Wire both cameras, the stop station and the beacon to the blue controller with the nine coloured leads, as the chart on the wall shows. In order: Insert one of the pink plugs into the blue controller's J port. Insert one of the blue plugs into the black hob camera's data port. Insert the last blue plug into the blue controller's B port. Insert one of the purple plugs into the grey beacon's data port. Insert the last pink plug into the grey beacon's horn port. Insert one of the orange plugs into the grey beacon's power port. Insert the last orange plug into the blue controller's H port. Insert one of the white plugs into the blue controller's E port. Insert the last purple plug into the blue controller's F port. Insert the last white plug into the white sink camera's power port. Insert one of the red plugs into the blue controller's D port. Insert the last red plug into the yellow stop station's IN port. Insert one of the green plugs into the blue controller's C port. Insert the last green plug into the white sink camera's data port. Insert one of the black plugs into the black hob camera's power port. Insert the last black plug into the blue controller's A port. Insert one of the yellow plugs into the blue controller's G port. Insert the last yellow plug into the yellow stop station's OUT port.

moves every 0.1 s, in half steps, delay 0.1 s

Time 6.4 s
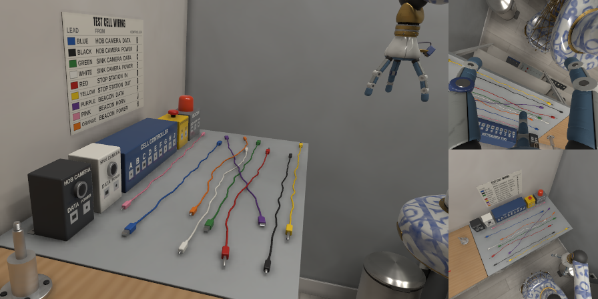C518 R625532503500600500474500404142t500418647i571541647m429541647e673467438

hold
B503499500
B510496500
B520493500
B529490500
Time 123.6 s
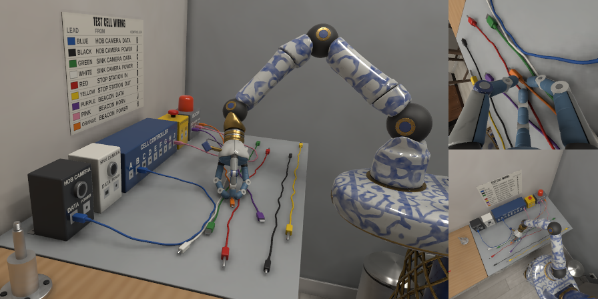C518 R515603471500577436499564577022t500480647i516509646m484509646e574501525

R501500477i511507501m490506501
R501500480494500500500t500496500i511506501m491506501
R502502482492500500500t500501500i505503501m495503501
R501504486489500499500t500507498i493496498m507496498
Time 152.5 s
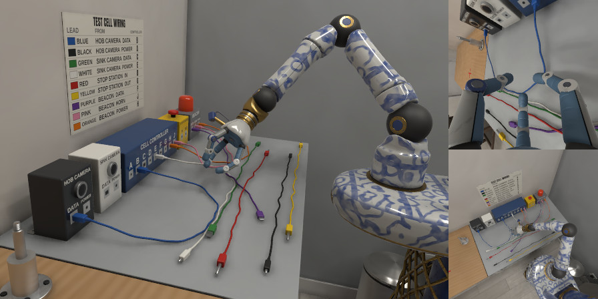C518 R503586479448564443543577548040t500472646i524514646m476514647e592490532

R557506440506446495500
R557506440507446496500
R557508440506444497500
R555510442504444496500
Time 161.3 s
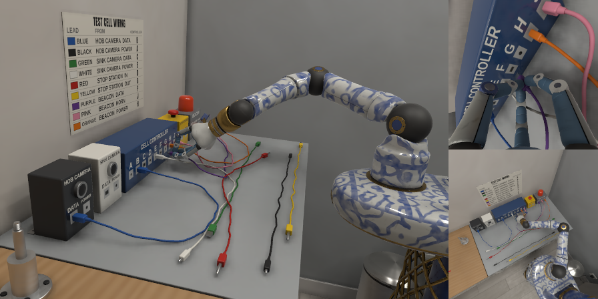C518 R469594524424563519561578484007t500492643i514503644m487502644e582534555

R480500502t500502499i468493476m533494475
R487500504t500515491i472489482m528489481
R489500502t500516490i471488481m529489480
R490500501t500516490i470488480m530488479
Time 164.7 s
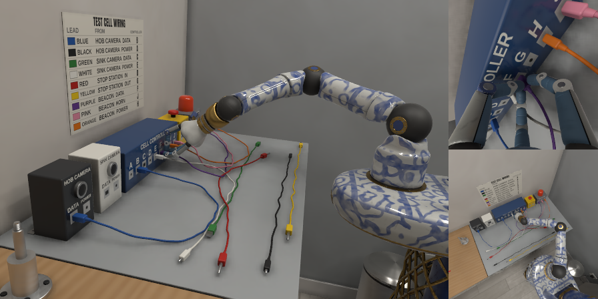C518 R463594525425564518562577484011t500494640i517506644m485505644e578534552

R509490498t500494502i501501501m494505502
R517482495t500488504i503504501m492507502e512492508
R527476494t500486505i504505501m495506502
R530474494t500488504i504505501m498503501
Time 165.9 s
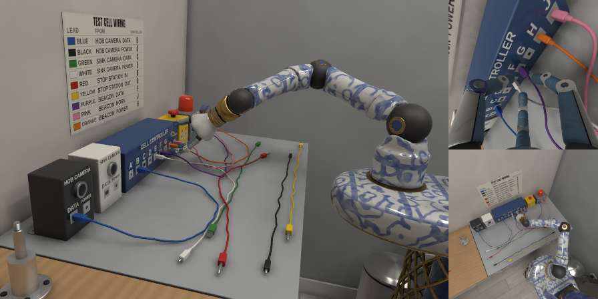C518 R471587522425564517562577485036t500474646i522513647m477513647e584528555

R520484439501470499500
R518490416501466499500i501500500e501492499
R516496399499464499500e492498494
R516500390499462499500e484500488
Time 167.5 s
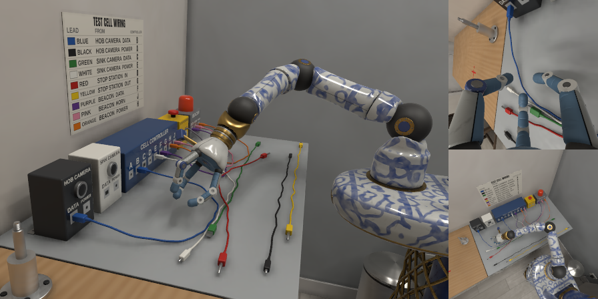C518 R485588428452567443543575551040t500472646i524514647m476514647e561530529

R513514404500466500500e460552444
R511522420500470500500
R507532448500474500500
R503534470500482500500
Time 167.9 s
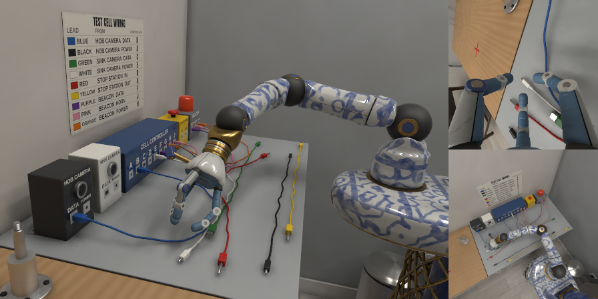C518 R488593411467567434530574560040t500472646i524514647m476514647e554541519

R502522487499490501500
hold
hold
hold
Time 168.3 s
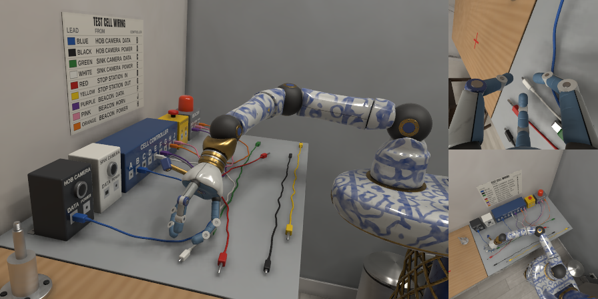C518 R488596409470567432527574561040t500472646i524514647m476514647e553545518

R506512489t500502500i497499500m503498500
R512524478t500504500i495498500m505497500
R509528481
R506526492t500504501i495497500m505497500
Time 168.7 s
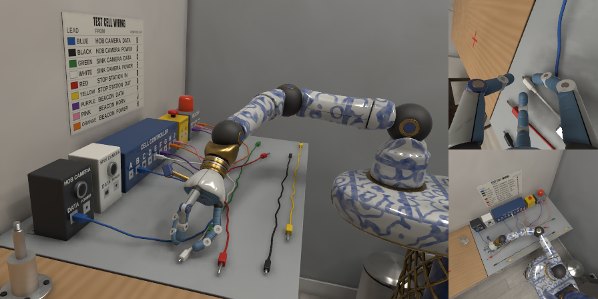C518 R490600406470567432527574561033t500475646i521512647m479512647e552546516

R501522499t500504501
R500518500t500503499i496497498m505497498
R500510500t500511495i486492493m514492493
Rt500504499i498500500m502500500
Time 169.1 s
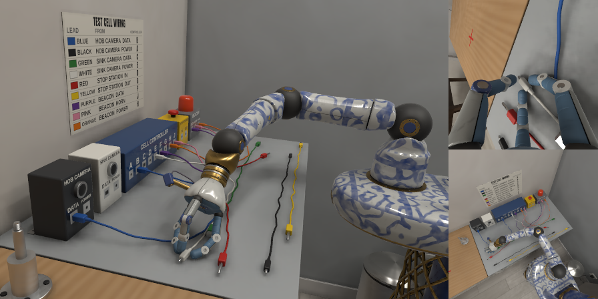C518 R490603406470567432527575561023t500479646i517508645m483508646e552547516

Rt500502500i498501500m502500500
R500500500t500507497i490496495m511495494
R500504500t500516491i479489486m521489485
Rt500514492i481491488m519491487
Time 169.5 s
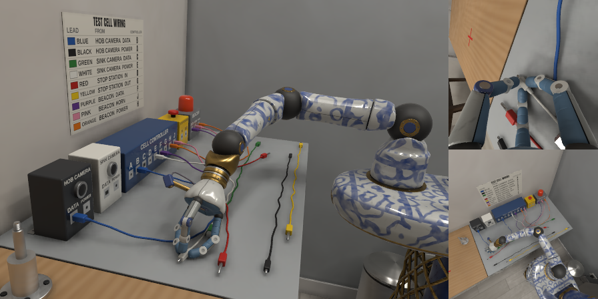C518 R490604406470567432527574561007t500490642i512503643m489503643e552548515

R500502500t500514492i475489482m525489482
Ri474490481m526490481
R500502500i474490480m526490480
Ri474491481m526490481
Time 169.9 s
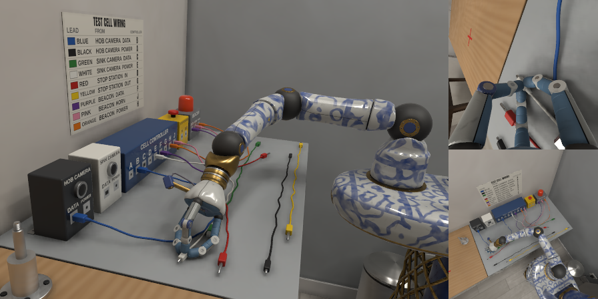C518 R490604405470567432527575561004t500493640i511502642m489502642e552548515

Rt500510494i475491482m525491482
Rt500512492i473490479m527490479
R500504500t500513491i471489477m529489477
R500506500m529489476
hold
R500502500m530489476
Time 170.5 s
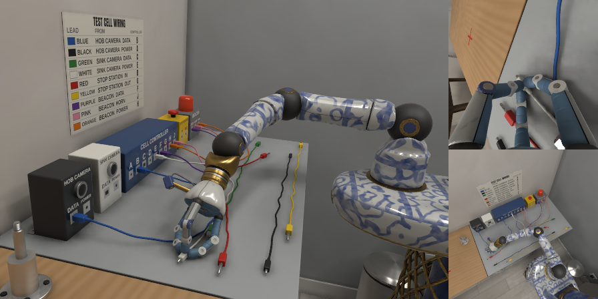C518 R490604406470566432527575561003t500493640i511502642m489502642e552548515

R500498500i470490476
R500494500
R500490500
R500486500t500512493
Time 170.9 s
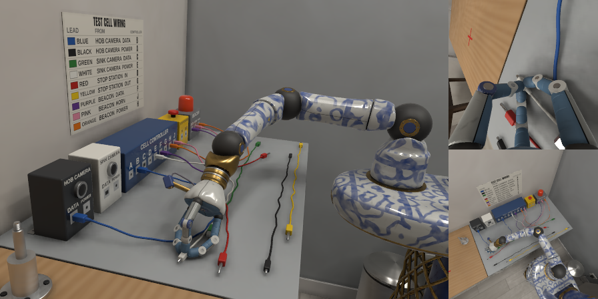C518 R490604406470567432527575561003t500494639i511502642m489502642e552547515

R500482500
R500476500t500511493
R500468500i469490476
R500462500m531489475
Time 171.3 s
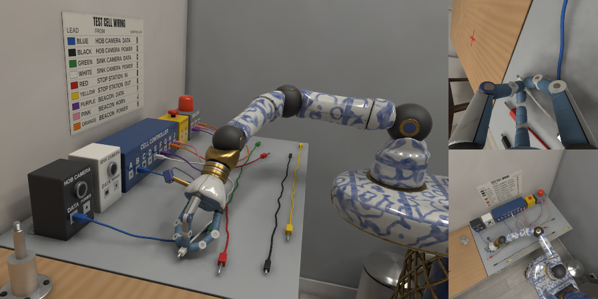C518 R490599406470567432527574561002t500495640i511502642m489502642e552544516

R500462500
R500468500i469490475
R500480500m531490475
hold
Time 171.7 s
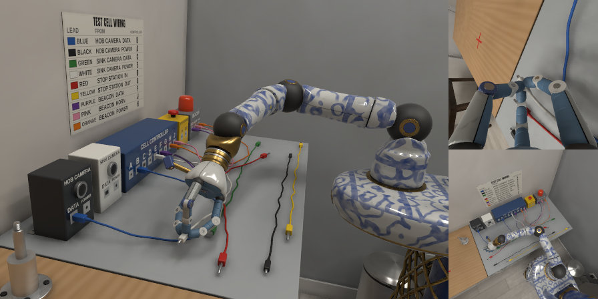C518 R490592406470567432527574561002t500495640i511502642m489502642e553541516

Ri469491475
hold
R500498503t500510494i468491475
R495486513500508500500m532490474
R489476526500520500500
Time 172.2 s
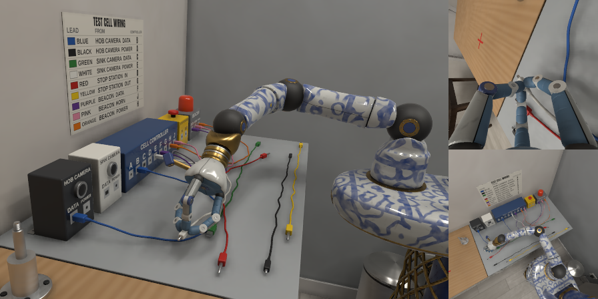C518 R489590407468567433528574560002t500495640i511503642m489502642e553539517

R484476539499530501500e516446518
R478480547499538501500t500509494i468491474e520440517
R476488551499544501500e519442509
R475494553497546503500m532490473e515460508
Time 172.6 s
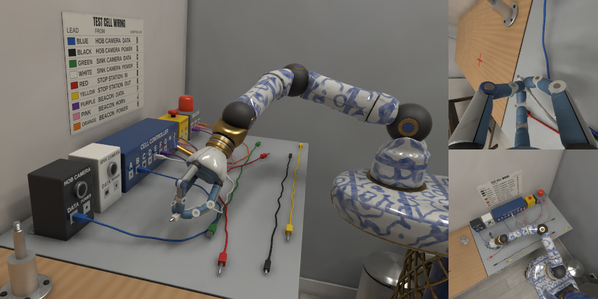C518 R485586417451566443542576550002t500495640i511503642m489502642e557527520

R475496553497548503500e510480508
R473498554497548503500m533490473e504498507
R474498551498548504500t500508495e498508504
R474500551498548504500
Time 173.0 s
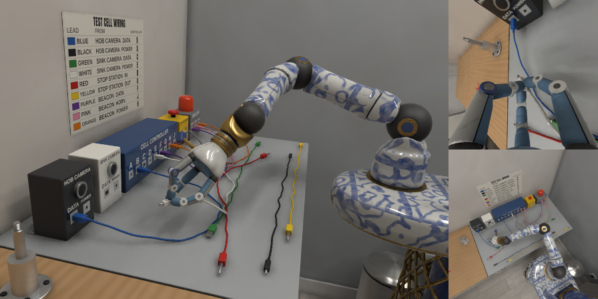C518 R479586427434563459554577534002t500495640i511503642m489502642e559525522

R474502551498550504500i467491473
R474504551500550506500m533490472
R472506552501548504500
R472508552500548503500
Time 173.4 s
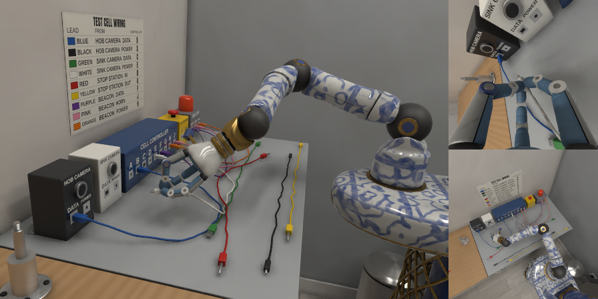C518 R472586441421560487559580510002t500495640i511503642m489502642e557527519

R469510550500546503500
R465516548503542503500t500507496
R461522541501534501500m534490472
R460524534501526501500e484530471
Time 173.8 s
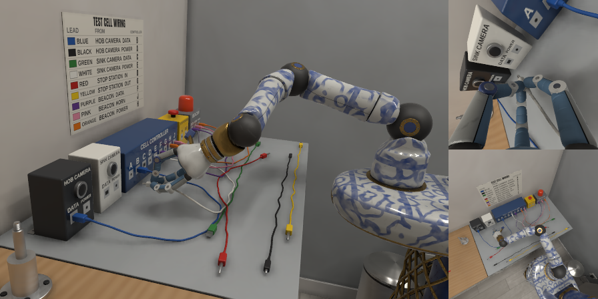C518 R465589452419558511558581492002t500495640i511503642m489502642e554530513

R463524525501518501500m534490471e487532477
R469522517501512501500i467491472
R481514509500508500500
Rt500506496i466491472
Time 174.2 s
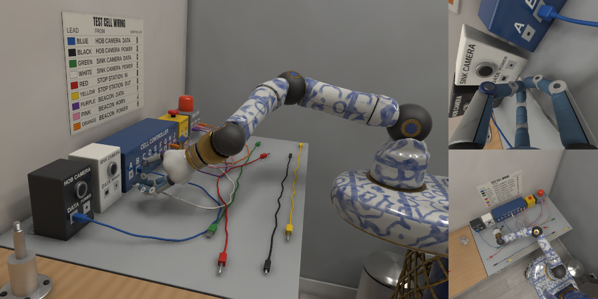C518 R458593456421557519556582487002t500495640i511503642m489502642e552536509

R501500501500500500500
hold
R499500501t500506497
R489502499m535491470
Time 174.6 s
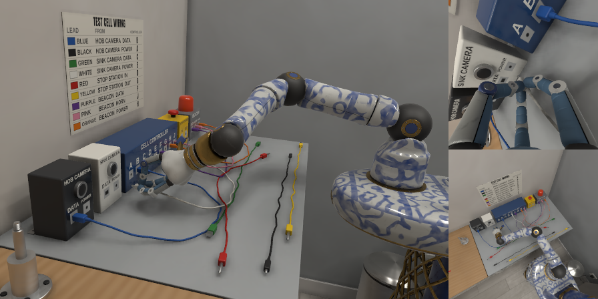C518 R458593456421557519556582487003t500494640i511503642m489502642e552536509

R477502499500498503500
R472502502
R473502503500498503500i466491471
R479502503
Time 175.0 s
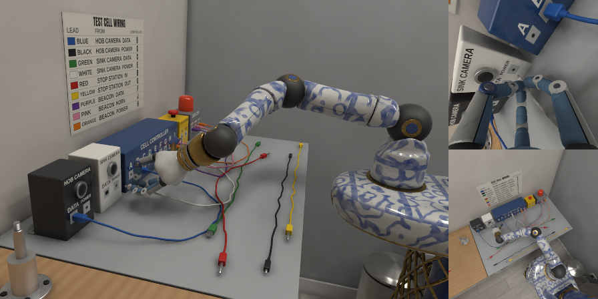C518 R452594457419556519555583487003t500494640i511503642m489502642e551538507

R484500504t500505497
hold
hold
Rm535491469
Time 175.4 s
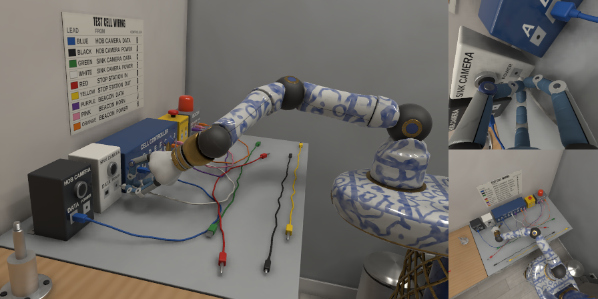C518 R450594457419556518555583487003t500494640i511503642m489502642e551538506

hold
R499500501i465491471
R496500501500500503500m536491469
R493502501500500506500t500504498
R490502501
R489500502m535491470
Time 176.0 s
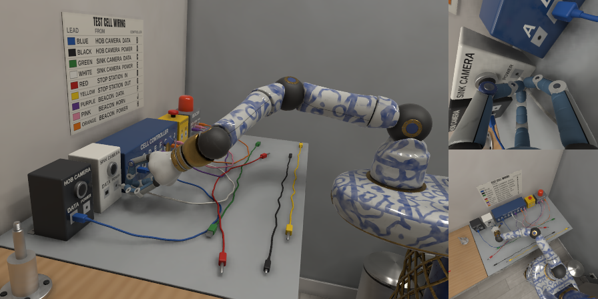C518 R449594457418554518553584487003t500494640i511503642m489502642e551539506

R491498502
R491498502501500501500
hold
Ri466492472m535492470
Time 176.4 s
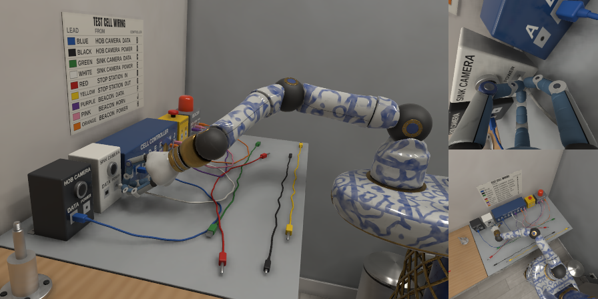C518 R448594457418554518552584488003t500494640i511503642m489502642e550539505

Ri466492473
Rt500503498i466492472
hold
R491500502
R487500504t500503499
